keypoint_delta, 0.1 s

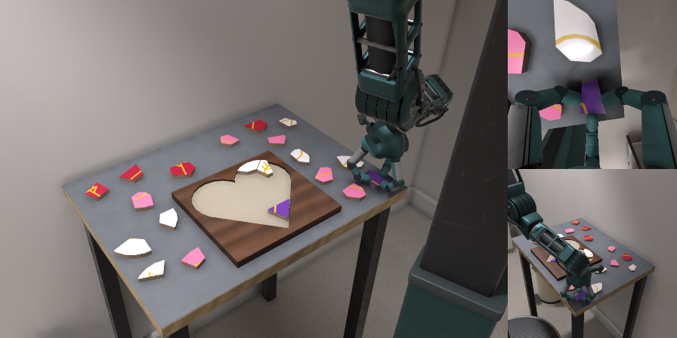R 282 725 900, 0 100 0, 100 0 -10, 31, tips 0 -26 136, 20 12 136, -19 11 136. Base. Camera 731, 0 61 80, 100 0 0

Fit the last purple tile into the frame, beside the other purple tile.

R499477499515501500486501503t500505498i492495495m507496497 B500500500
